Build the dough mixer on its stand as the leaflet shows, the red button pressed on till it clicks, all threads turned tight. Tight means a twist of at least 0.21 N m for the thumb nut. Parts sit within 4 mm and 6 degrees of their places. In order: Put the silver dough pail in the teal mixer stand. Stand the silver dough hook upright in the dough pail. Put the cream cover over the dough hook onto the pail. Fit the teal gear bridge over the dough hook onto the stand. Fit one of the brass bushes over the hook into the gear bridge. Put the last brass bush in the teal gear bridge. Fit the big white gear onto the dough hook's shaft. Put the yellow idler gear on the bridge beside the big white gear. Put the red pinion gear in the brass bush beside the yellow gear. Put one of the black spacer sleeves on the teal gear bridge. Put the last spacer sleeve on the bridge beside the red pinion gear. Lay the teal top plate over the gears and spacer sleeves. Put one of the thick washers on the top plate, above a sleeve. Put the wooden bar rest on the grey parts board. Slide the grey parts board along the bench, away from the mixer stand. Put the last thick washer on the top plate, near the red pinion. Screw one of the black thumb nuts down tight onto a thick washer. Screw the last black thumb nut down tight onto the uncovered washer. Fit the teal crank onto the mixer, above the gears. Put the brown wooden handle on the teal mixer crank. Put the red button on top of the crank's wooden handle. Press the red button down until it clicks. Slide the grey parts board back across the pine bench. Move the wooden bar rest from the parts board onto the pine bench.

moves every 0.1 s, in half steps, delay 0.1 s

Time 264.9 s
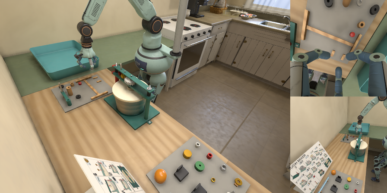C540 R411632471495600495437500577044t500469633i525515632m475515632e462505506

R464490472504424504500
R464492472504424504500i501500500
R464492472504424502500
R464492472504426502500
R464494472504426502500
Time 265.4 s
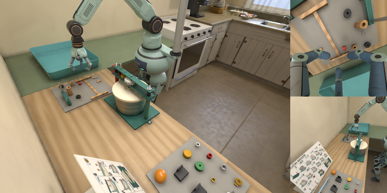C540 R401630464496600496401497515046t500469632i527516632m473516632e458510503

R464496472504424502500
R464496472504424502500
R464496472504424502500
R464496472502424500500
R466498474502424500500
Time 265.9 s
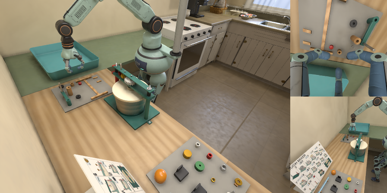C540 R391628456497600498416497446047t500469632i527515632m473516632e453518499

R468500474502424502500
R468502474502424502500
R468504476502424500500
R472508478502424500500
R474512480502424500500
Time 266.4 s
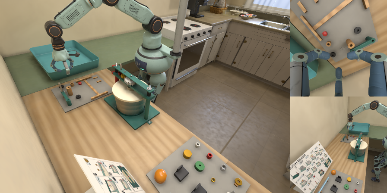C540 R382629449499600498472498404047t500469632i527515632m473516632e448528495

R476516480502424500500
R478522482502426500500
R482536486502438500500
R488548490500454500500
R494548496500476500500
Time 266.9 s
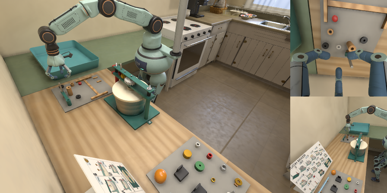C540 R376636445500600500536500407047t500469632i527515632m473516632e443542492

R498538500500492502500
R498520500
R500506500
R500500500
hold
